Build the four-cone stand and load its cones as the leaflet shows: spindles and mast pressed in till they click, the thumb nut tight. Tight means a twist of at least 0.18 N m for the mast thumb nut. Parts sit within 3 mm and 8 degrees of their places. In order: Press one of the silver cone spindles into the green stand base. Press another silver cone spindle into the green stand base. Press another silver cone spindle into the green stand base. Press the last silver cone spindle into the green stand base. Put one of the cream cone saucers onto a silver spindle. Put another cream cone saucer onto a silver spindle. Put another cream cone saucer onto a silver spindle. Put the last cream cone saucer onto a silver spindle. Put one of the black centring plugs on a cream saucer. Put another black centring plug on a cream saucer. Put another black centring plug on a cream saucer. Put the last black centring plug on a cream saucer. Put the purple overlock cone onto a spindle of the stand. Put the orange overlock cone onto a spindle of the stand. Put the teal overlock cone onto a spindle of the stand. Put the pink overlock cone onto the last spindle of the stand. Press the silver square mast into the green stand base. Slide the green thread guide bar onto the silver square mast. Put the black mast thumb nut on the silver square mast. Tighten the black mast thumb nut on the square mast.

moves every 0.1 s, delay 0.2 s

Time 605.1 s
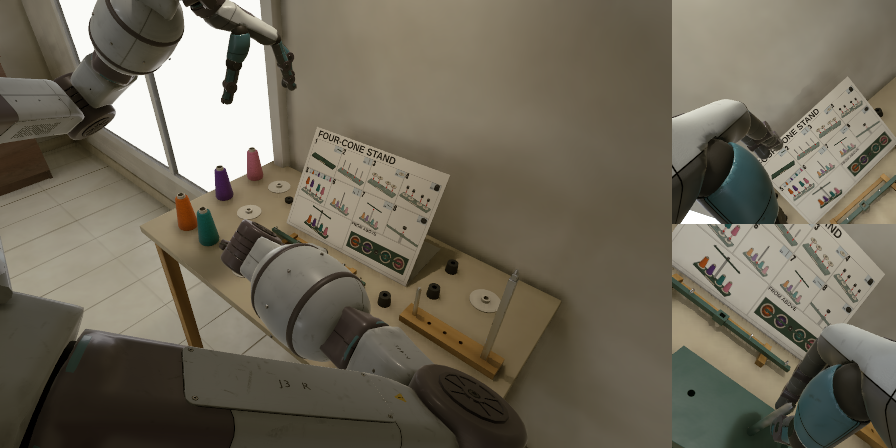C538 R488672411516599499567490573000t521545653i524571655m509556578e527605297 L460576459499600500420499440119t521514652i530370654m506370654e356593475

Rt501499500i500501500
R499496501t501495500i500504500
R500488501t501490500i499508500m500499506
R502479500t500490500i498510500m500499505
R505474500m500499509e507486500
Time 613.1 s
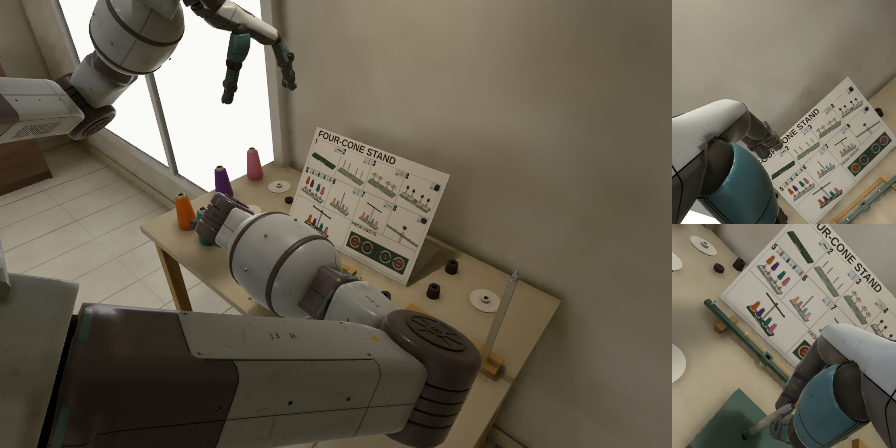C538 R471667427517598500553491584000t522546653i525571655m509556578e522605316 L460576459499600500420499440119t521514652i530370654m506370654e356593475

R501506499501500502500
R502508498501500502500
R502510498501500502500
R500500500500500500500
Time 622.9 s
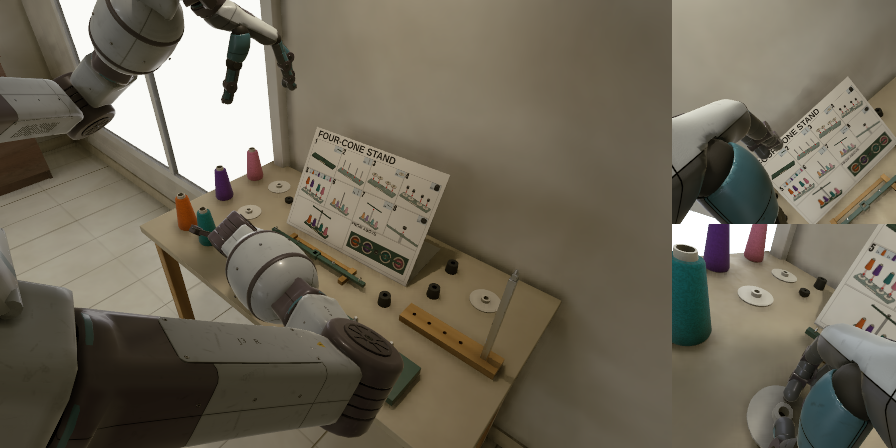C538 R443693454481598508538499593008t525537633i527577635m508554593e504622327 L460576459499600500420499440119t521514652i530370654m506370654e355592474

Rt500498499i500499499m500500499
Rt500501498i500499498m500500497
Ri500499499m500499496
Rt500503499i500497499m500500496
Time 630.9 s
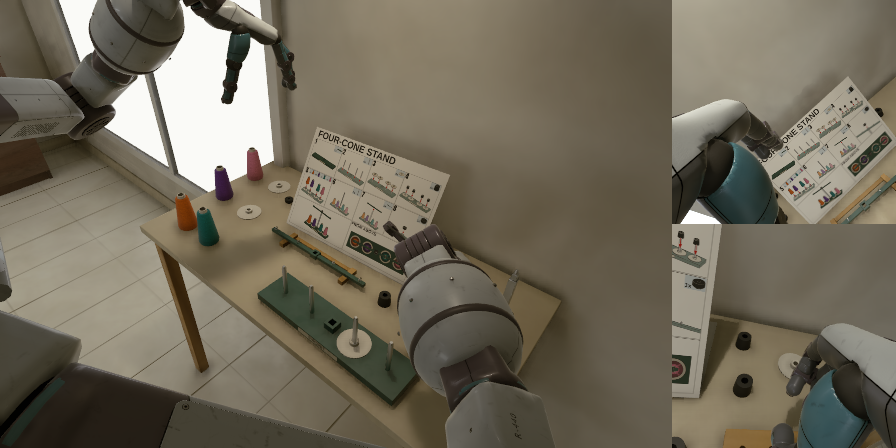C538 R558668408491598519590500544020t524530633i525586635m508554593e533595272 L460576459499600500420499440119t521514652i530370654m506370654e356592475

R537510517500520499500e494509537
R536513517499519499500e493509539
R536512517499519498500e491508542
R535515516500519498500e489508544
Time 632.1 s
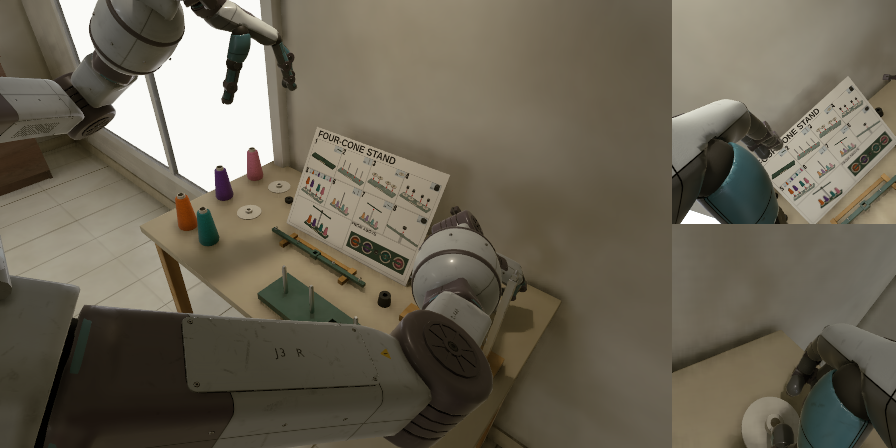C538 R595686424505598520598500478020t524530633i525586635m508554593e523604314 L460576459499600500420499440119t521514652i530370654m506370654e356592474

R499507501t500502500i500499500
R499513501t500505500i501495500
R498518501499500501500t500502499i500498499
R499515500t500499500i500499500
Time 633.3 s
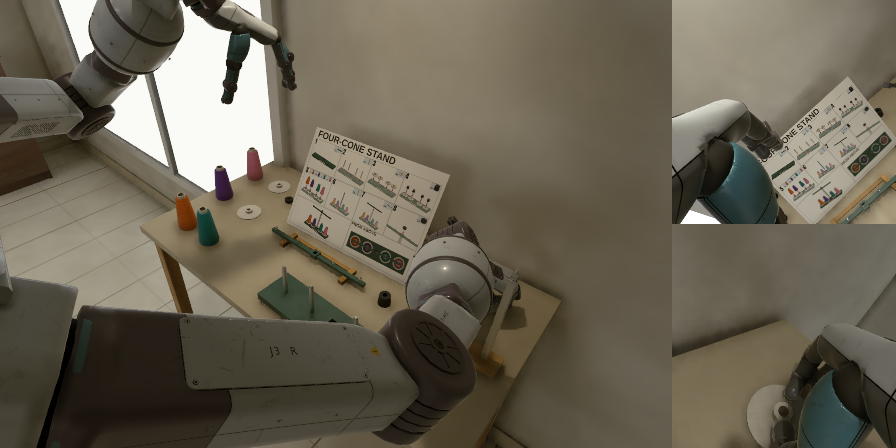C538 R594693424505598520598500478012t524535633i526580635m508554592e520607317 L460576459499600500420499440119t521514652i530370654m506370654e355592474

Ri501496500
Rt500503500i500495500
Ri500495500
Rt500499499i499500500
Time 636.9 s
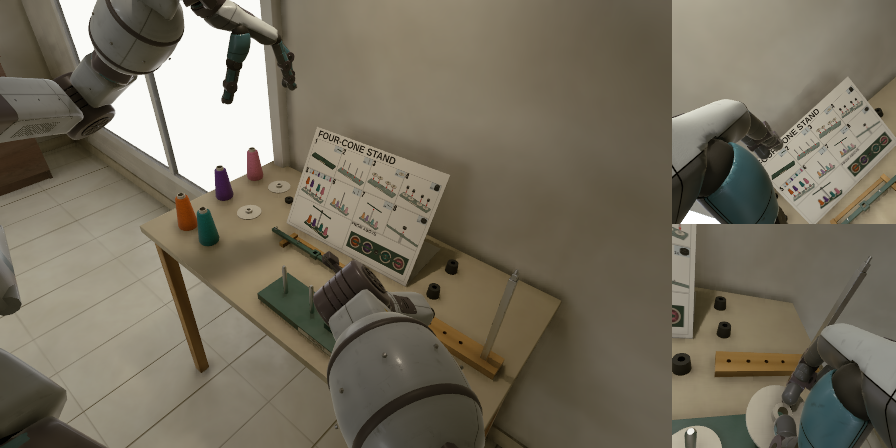C538 R529662373495598519595499531005t524539634i527573636m509555581e528592242 L460576459499600500420499440119t521514652i530370654m506370654e355592474

hold
hold
R501500499
hold
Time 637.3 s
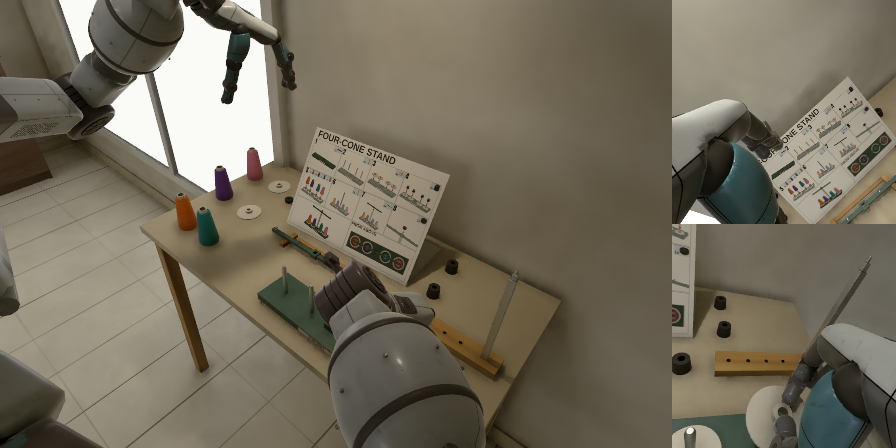C538 R529662373495598519595499531005t524539634i527573636m509555585e528592242 L460576459499600500420499440119t521514652i530370654m506370654e355592474

hold
hold
R499502501500500501500
R499505501
R500508501500500501500
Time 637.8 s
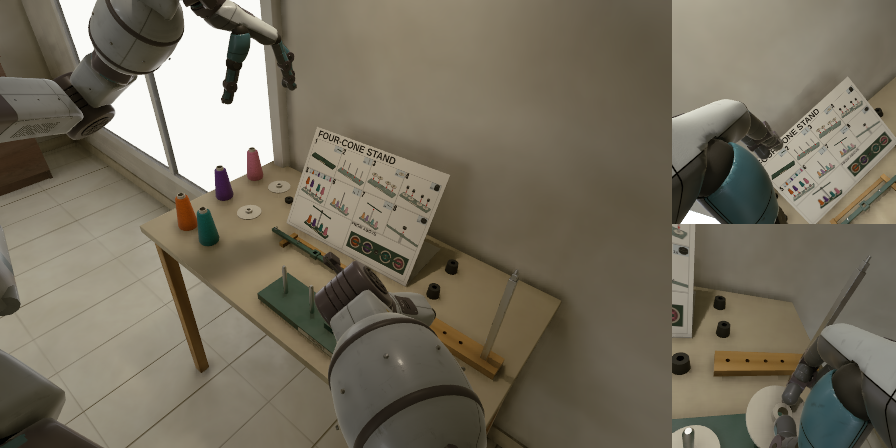C538 R529662373495598519595499531005t524539634i527573636m509555585e528592242 L460576459499600500420499440119t521514652i530370654m506370654e355592474

R500511500
R500514500
R500517500
R500523500e498507503
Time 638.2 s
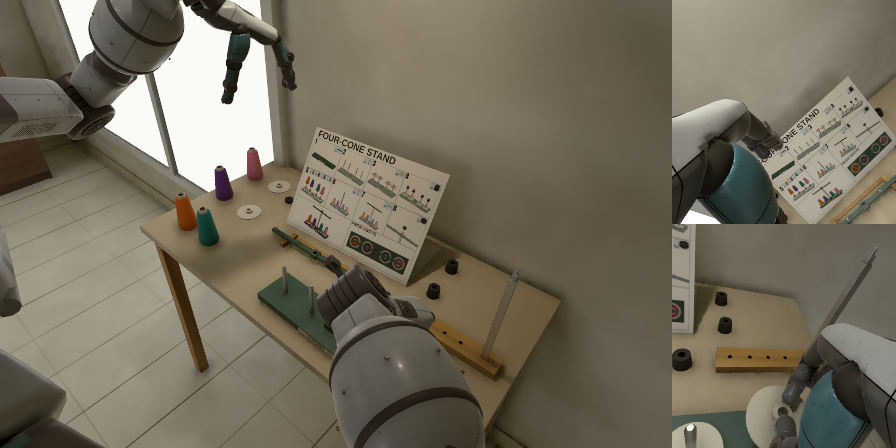C538 R529665373494598519595500531005t524539634i527573636m509555585e528593242 L460576459499600500420499440119t521514652i530370654m506370654e355592474

R500529500e497509504
R500531500e496512504
R500530500e495513504
R499527499
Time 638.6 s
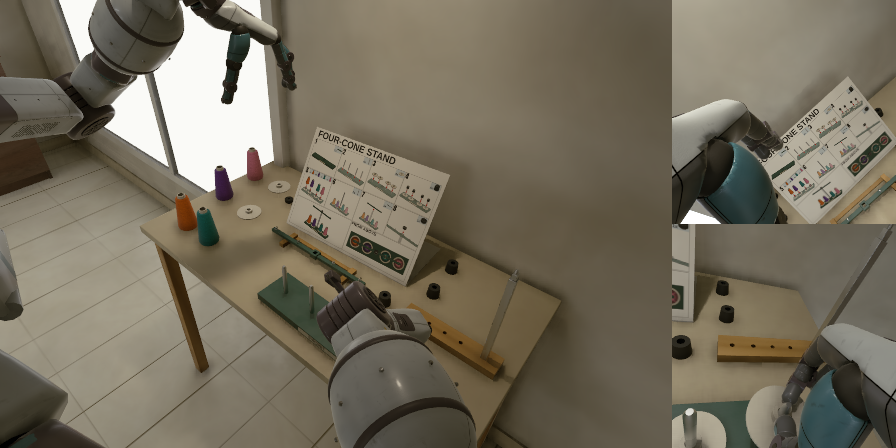C538 R529675373493598519595501531005t524539634i527573636m509555585e527596243 L460576459499600500420499440119t521514652i530370654m506370654e355592474

R500521499
R500512500
R500504500
hold
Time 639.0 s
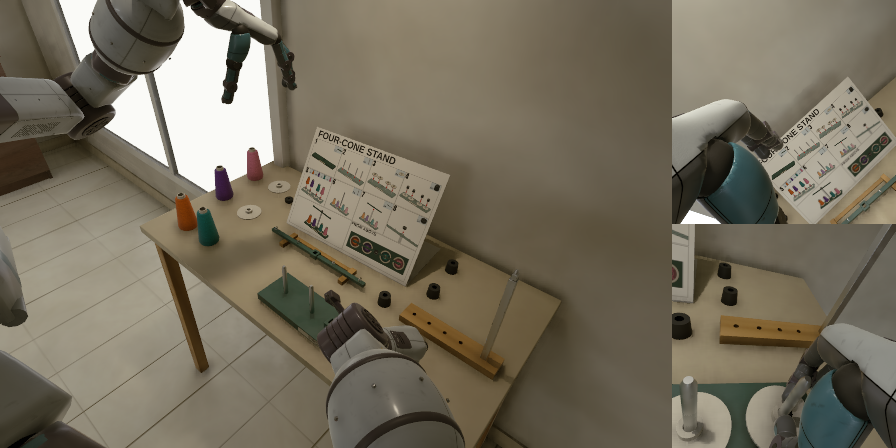C538 R529686373493598519595501531005t524539634i527573636m509555585e525601244 L460576459499600500420499440119t521514652i530370654m506370654e356592474

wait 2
Li499500500m500508500
Li496500500m500532494
Li493500499m501561471
Li493500499m502562446
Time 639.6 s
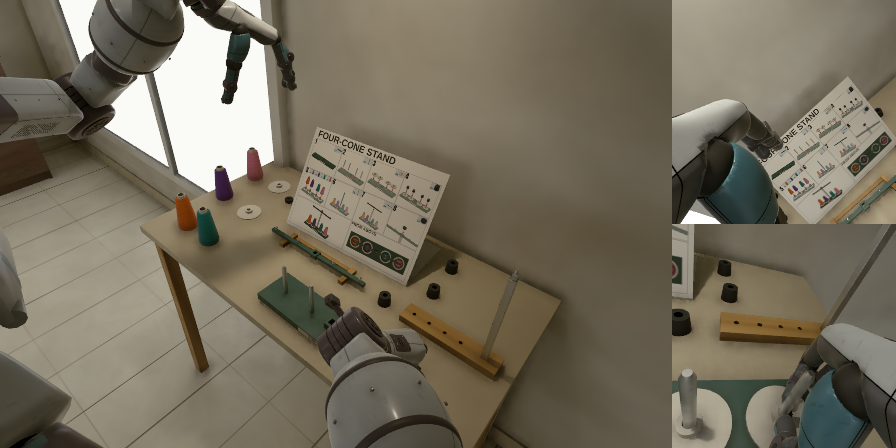C538 R529687373494598519595500531005t524539634i527573636m509555585e524602244 L460576459499600500420499440119t521514652i530370654m506372654e355592474

Lm502537453
hold
Lm501503491
Lm501501494
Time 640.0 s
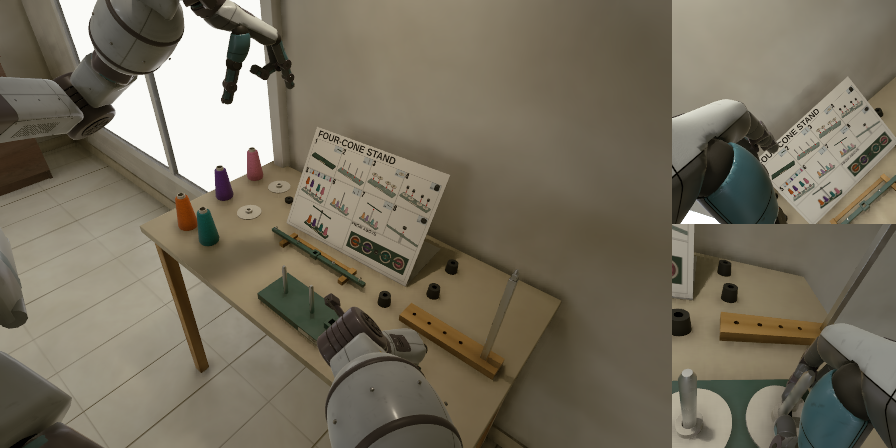C538 R529687373494598519595500531005t524539634i527573636m509555585e524602244 L460576459499600500420499440086t521514652i522371653m508444601e355592474

hold
Lm500500497
hold
hold
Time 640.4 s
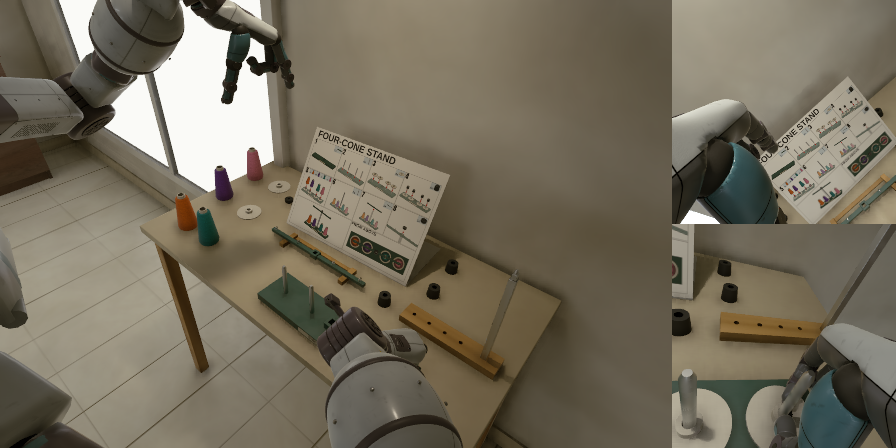C538 R529687373494598519595500531005t524539634i527573636m509555585e524602244 L460576459499600500420499440085t521514652i521371653m509446594e355592474

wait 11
Rt500502500i500498499 L499501506t500497501i500509502e493495502
R500499500t500501500i500499500 L499503513t500494501i500513502e483489503
Rt500499500i500501500 L497513523t500491501i500514501e470489501
L496525532499500499500t500490500i500511500e464498497
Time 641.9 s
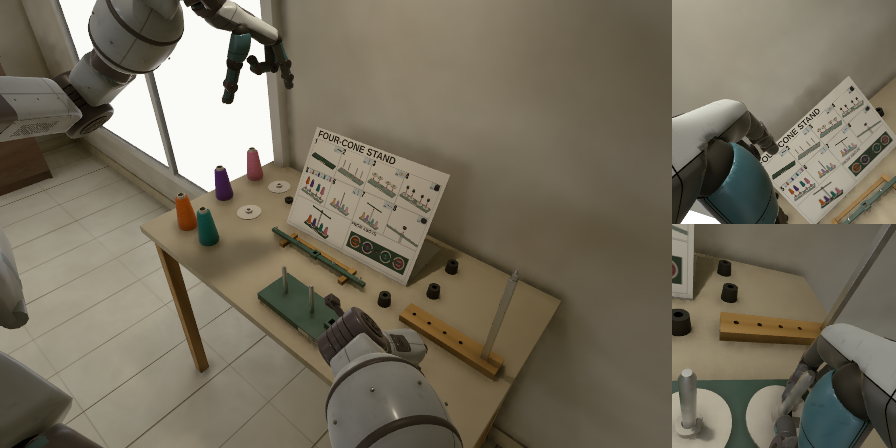C538 R529687373494598519595500531005t524539634i527573636m509555585e524602244 L460577461499600500420499440081t522512652i521376654m509446593e355592475

Rt500498500i500502500 L495537538498500498500t500490500i500510500e462507493
R500499501t500497500i499505500m500500503 L496541540498500498500t500490500i500510497e464510491
R501490501t500494500i499508500m500499504 L496541540498500497500t500490500i501511491e469511489
R500483500t500492500i499510500m500500505 L496541539t500490499i502510486e476516487
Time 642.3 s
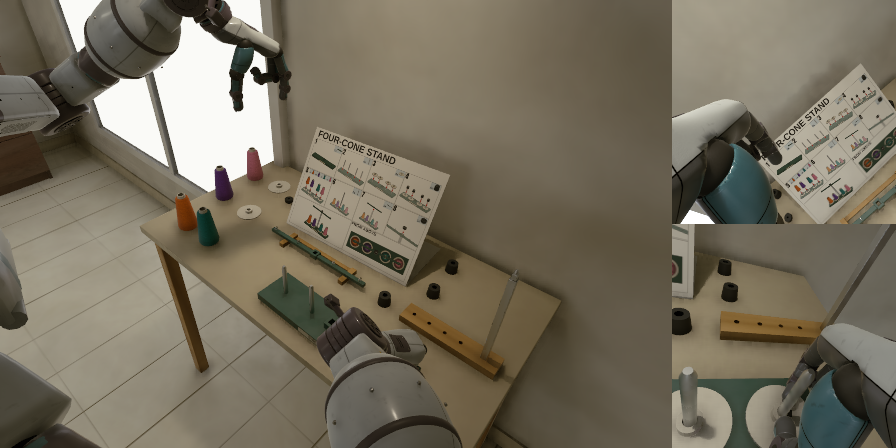C538 R529687373493598519595501531007t524537634i527575636m509555585e524602244 L459588474500600498420498440060t522499653i522392654m509446593e342590474

R499474499t500493501i499508500m500500504 L495543538499500498500t500490495i502509485e480516487
R500467500t500497499i499505499m500500503 L496543538499500498500t501489487i502508490
R500465500t500500499m500500502 L496544538499500498500t502489482i501504495
R501466500e507484498 L496544538499500498500t502491486i501503499
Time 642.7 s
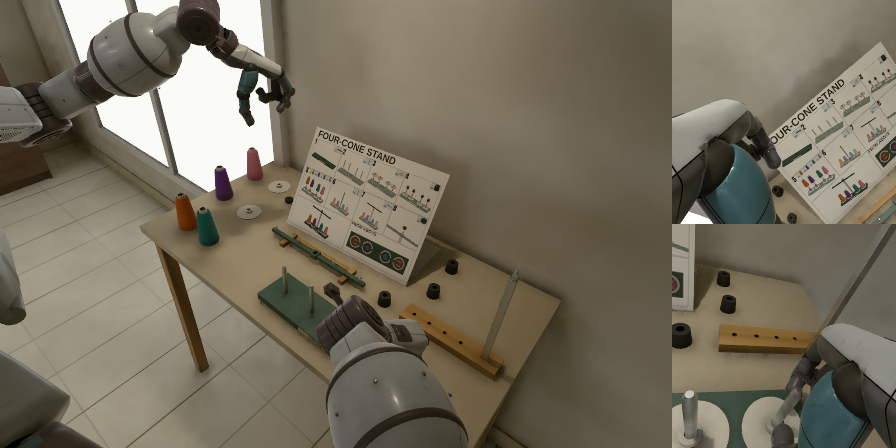C538 R529676373494598519595500530021t524529634i525586635m509554591e526598243 L458607492502600494420498440036t523483648i524409636m509446593e330597469

R506468498m500500501 L496544538499500498500t501492493i501503500
R513470495499499500500 L496544538499499498500t500497498i500503500
R526473489498497500500 L496544537499499498500
R537475484497495499500 L496544536499500498500t500500499
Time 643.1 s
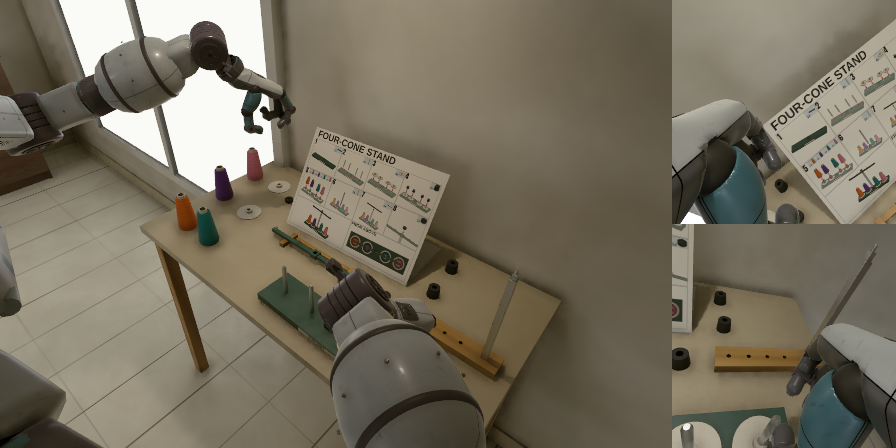C538 R530664372494598519595500531020t524530633i525587635m509554593e528593242 L456623506504600492420498440024t524473634i525412635m509446593e327600466

R544478481497494499500e501471477 L496545536499500498500t500497500
R546480480497494499500e500472478 L497545536499500498500t500498499i500502499
R548480480497495498500e499475479 L497545536499500498500t500499500i500501500
R547482479497495498500e498479481 L496545536499500498500i500501500
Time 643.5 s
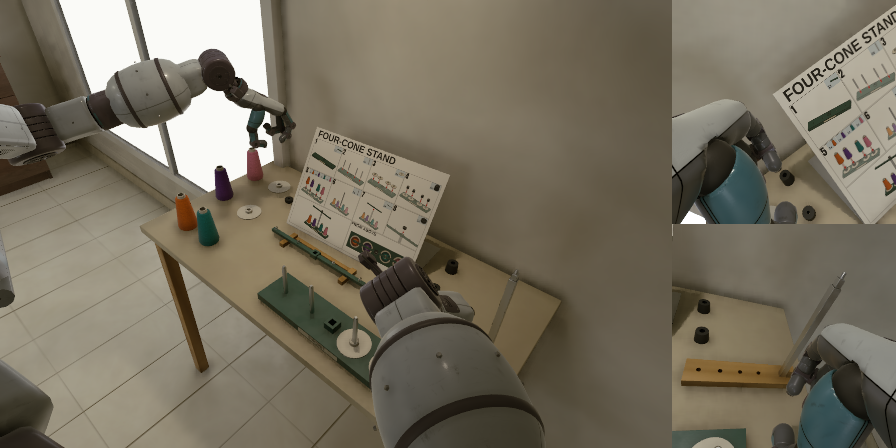C538 R546654365494599514593500537020t524530633i525587635m509554593e529583234 L455641521507599489420499440022t524472633i525413635m509446593e328605464

R547483480498494498500e497481483 L496545536499499498500t500499500i500499500
R547483479498494499500e497482485 L497545535499499498500t500499500i500499500
R548483479498494499500 L497546534499500498500
R547485479497495498500 L497547533499500499500
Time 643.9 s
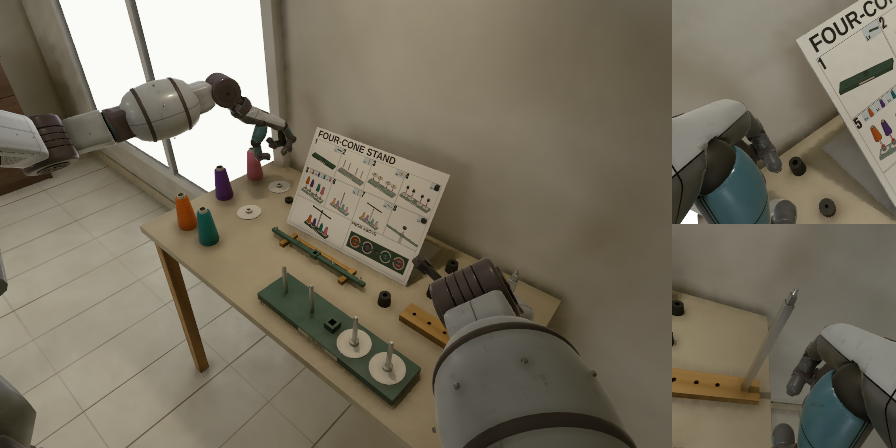C538 R565647356496599510589499545020t524530633i525587635m509554593e528573226 L454659536509599486420499440020t524470633i525414635m509446593e334611463

R548485479497495498500 L497547531499500499500
R547485480498494498500 L498545527
R548486479498494498500 L498538519500499499500
R547486479497495498500e502490501 L499527510
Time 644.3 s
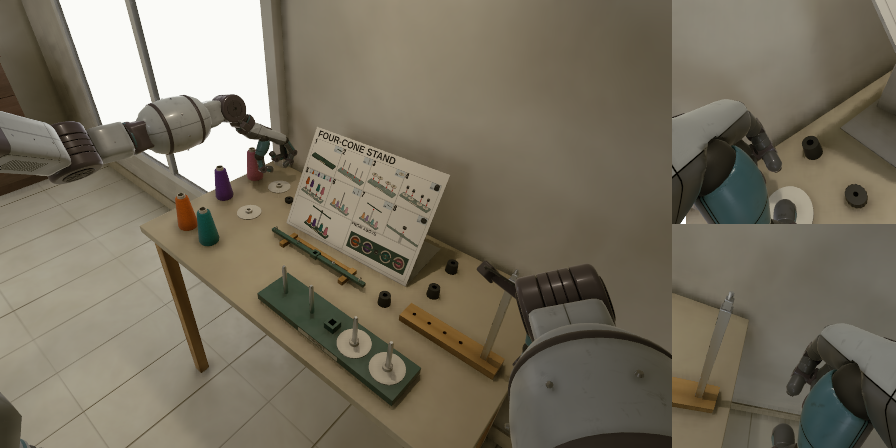C538 R585640347497600505585500552020t524530633i525587635m509554593e527568222 L453679549511598483419499441020t524470633i525413635m509446593e347615462

R546487479497495498500e503490503 L500514504
R543489481498495498500 L500505501
R534496485
R523499490499499499500
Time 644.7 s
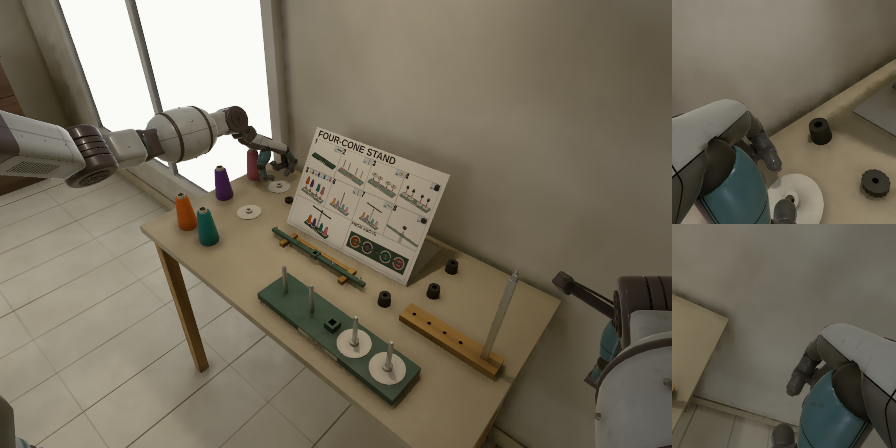C538 R605634338499600501581500559020t524530633i525587635m509554593e528564222 L452688554512598483420499440020t524470633i525413635m509446593e356617461

R511502495
hold
R500500500
hold
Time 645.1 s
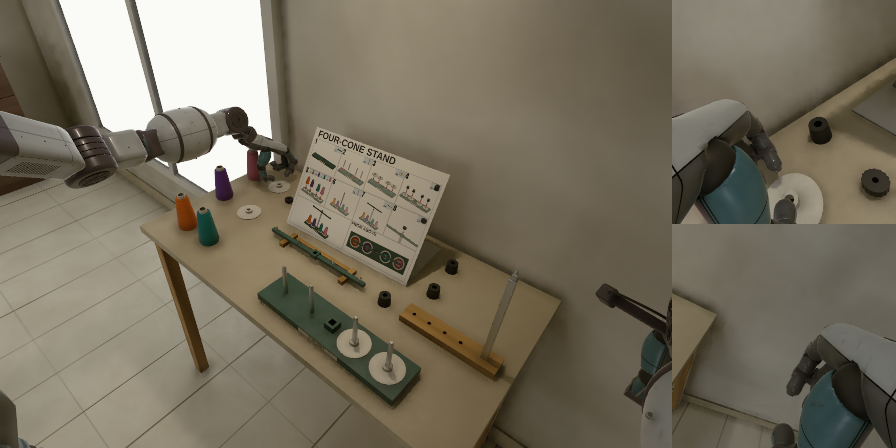C538 R613634334500600500579500561020t524530633i525587635m509554593e528564224 L452688553512598483420500440020t524470633i525413635m509446593e355617461

L500501500t500498500i500501500
L500506500t500495500i500504500
L500511500
L499514501t500499500i500501500
L498513501t500502500i500501500
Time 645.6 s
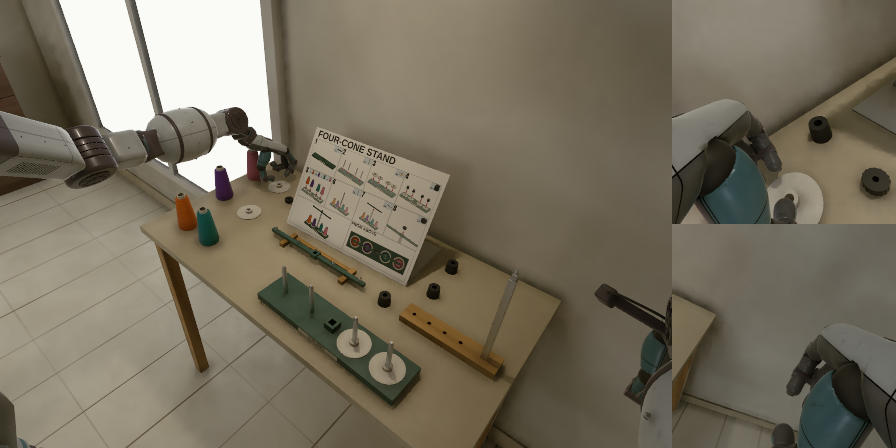C538 R613634334500600500580500561020t524530633i525587635m509554593e528564224 L452689553512598483420500440017t524468633i525415635m509446593e356617461

L499508501t500499500i500501500
Lt500499499i500503499m500500499
Lt501500500i500501500m500500501
Lt500499500i500501500m500500501
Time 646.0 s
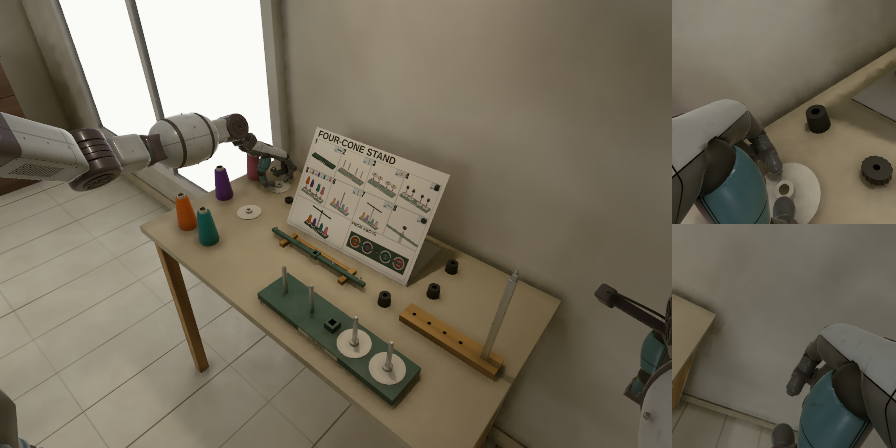C538 R613634334500600500580500561020t524530633i525587635m509554593e528564224 L452694554512598483420499440015t524467633i526417635m509446593e358619460

Lt500500501i500500501
L500501500t499496500i500504500
Lt500495500i501504500
L500501500500501500500i501505500
Li500504500
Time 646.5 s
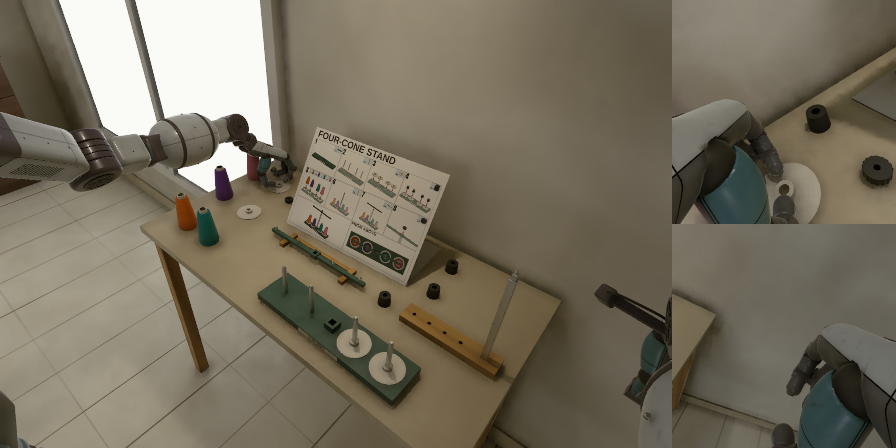C538 R613634334500600500580500561020t524530633i525587635m509554593e528564224 L452694554512598483420500440012t524465633i526419635m509446593e358619460

L500500500i500504500
Lt500499500i500505500
Lt500497500i500499500
Lt500499499i500500499m500500499
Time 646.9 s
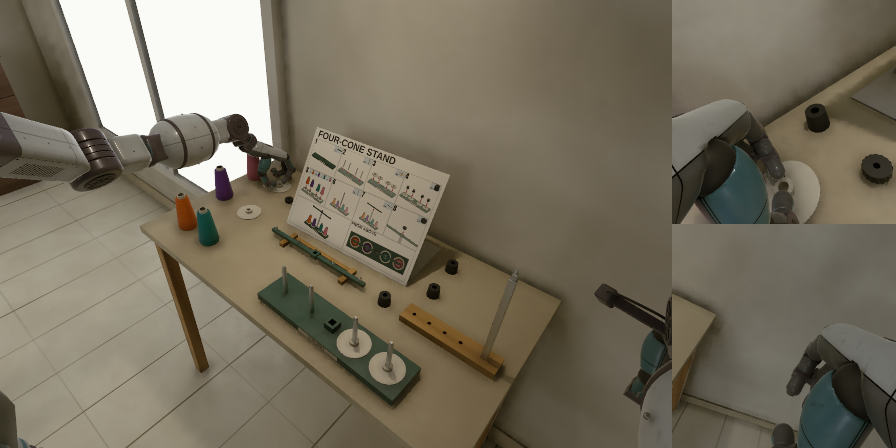C538 R613634334500600500580500561020t524530633i525587635m509554593e528564224 L452694554512598483420500441005t524461633i527425635m509446593e359619460

Lt500497498i500502498m500500496
hold
Li500504499m500500496
Lm500500496
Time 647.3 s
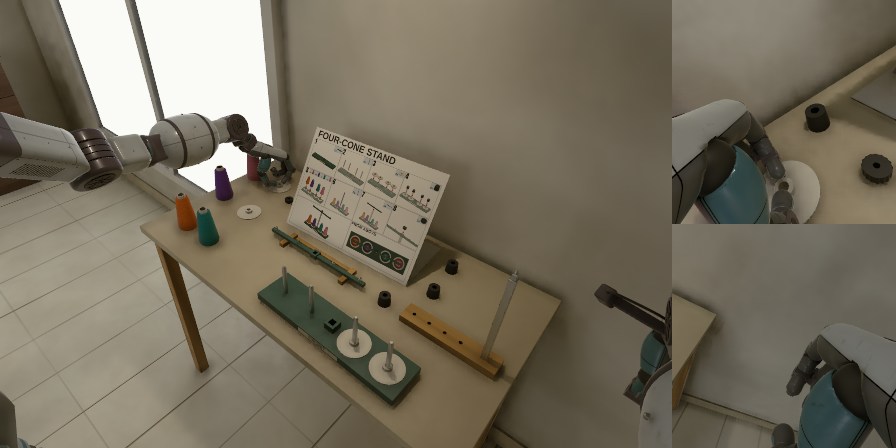C538 R613634334500600500580500561020t524530633i525587635m509554593e528564224 L452694554512598483420500441004t524460633i527425635m509446591e358619460

Lm500500496
L500499500m500500496
L499492499
L498485496m500500496
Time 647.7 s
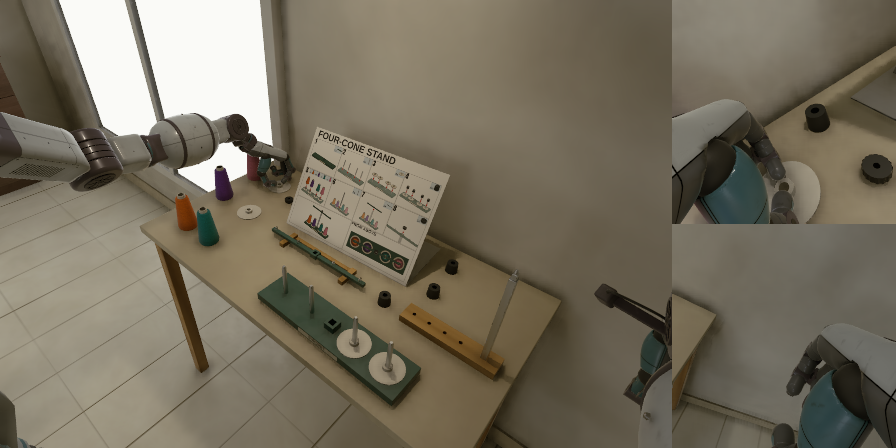C538 R613634334500600500580500561020t524530633i525587635m509554593e528564224 L452694554512598483420500441005t524461633i527426635m509446586e358619460

L495480484500501500500
L490480471500503500500
L488480459500505500500
L489481453499506499500e450496492
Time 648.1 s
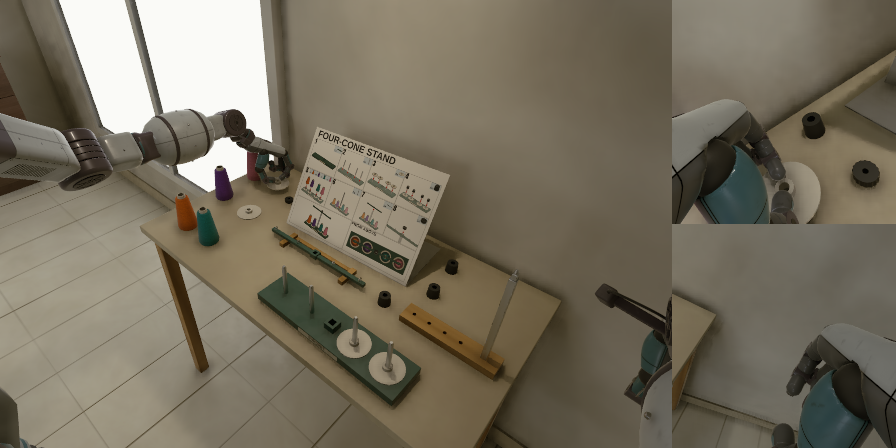C538 R613634334500600500580500561020t524530633i525587635m509554593e528564224 L451688549511598484419500441005t524461633i527426635m509446581e352618460

L491483449499506499500
L492484449499506500500
L494486448498507500500
L497486448498507500500
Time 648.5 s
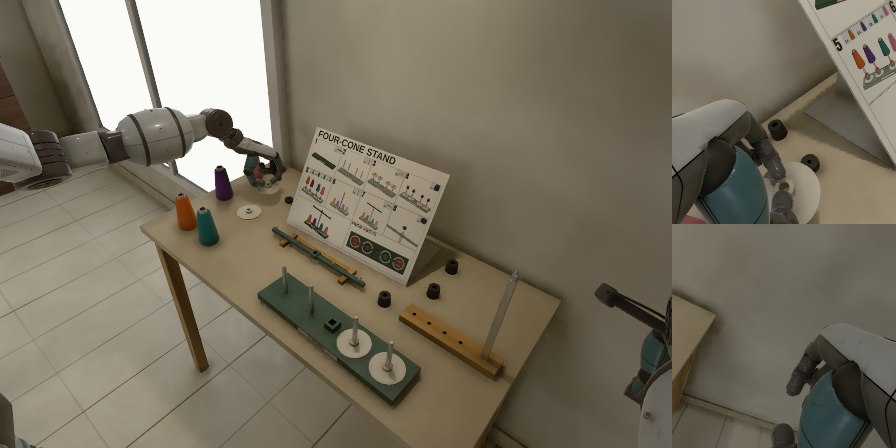C538 R613634334500600500580500561020t524530633i525587635m509554593e528564224 L446680530510598484415501448005t524461633i527426635m509446581e331617457

L499486448498507500500
L500487447498507500500
L502487448499507500500
L505487447499507500500
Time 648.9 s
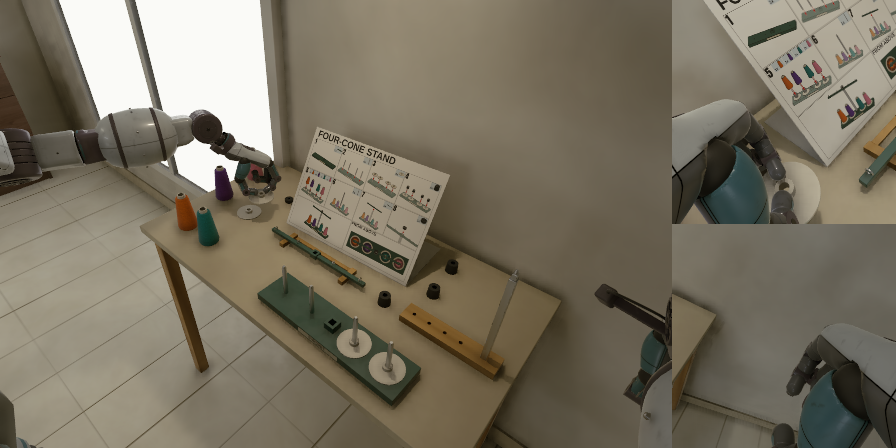C538 R613634334500600500580500561020t524530633i525587635m509554593e528564224 L444674508508598482410500456005t524461633i527426635m509446581e317614454

L507487448499507500500
L509488448498507500500
L512489448498506500500
L514488449499506500500
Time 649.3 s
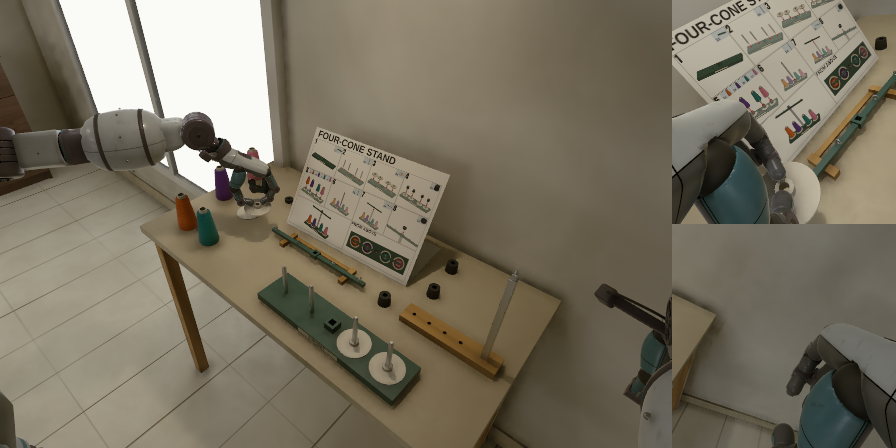C538 R613634334500600500580500561020t524530633i525587635m509554593e528564224 L446669485506598482406500465005t524461633i527426635m509446581e310612452

L516489449499507500500
L517490449499507500500
L520490450499507500500
L521491451499506500500
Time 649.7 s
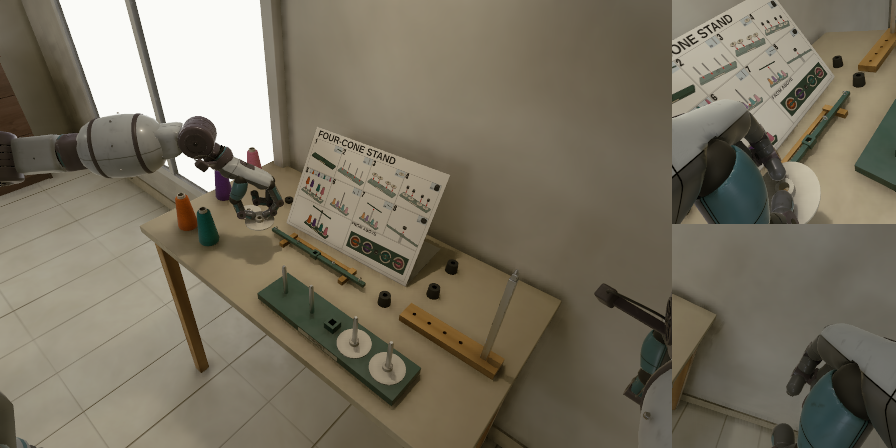C538 R613634334500600500580500561020t524530633i525587635m509554593e528564224 L451664464505598480403499474005t524461633i527426635m509446581e311614451

L524493452499506500500
L526495453500507500500
L527497455499507500500
L526501459499506500500
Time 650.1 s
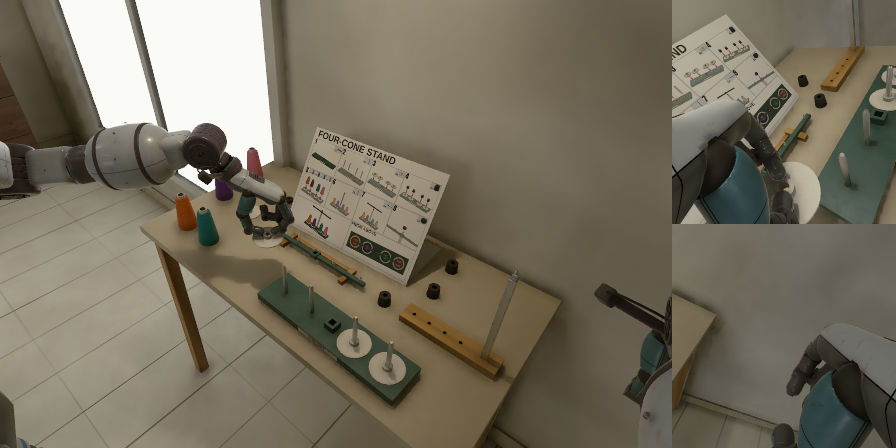C538 R613634334500600500580500561020t524530633i525587635m509554593e528564224 L460661443503598480402499483005t524461633i527426635m509446581e318621450

L520507470t500497499m500499500
L512511482t500498499i500502499m500500502
L505508493m500500503
L501503498
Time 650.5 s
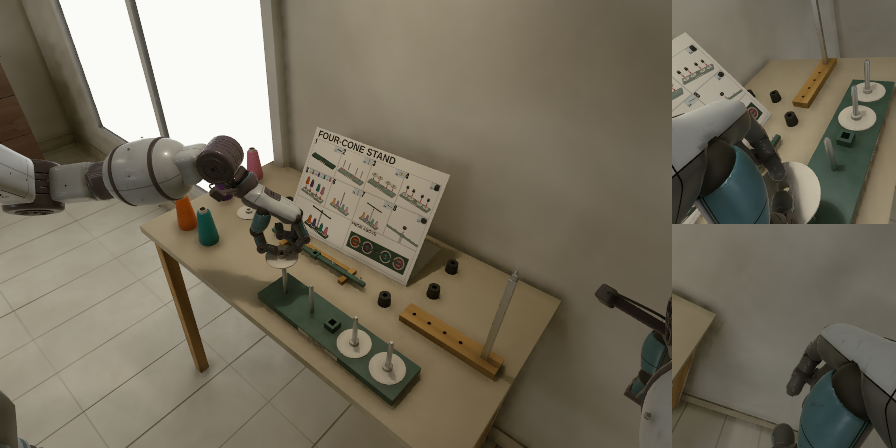C538 R613634334500600500580500561020t524530633i525587635m509554593e528564224 L469662428501598479401499489005t524461633i527426635m509445581e331629447

Lm500500502
hold
L500500500500500499500
L499502500
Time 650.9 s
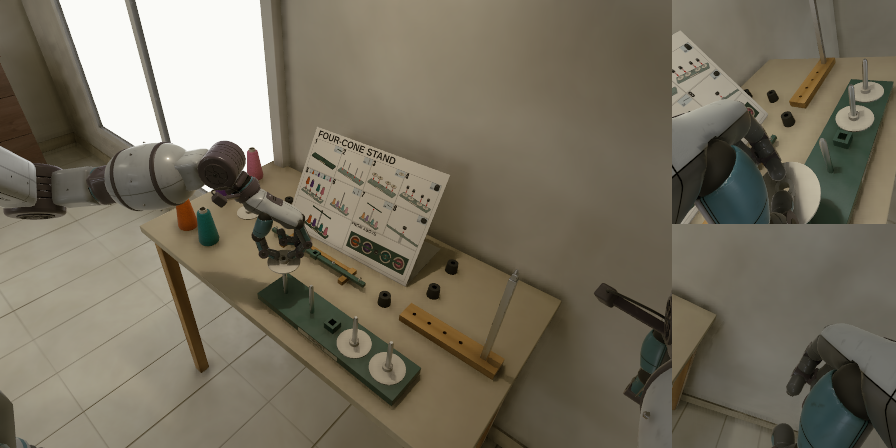C538 R613634334500600500580500561020t524530633i525587635m509554593e528564224 L470664427501598479401499489005t524461633i527426635m509446585e332631445

L498505500500500498500
L499508500
L500511500
L500514500
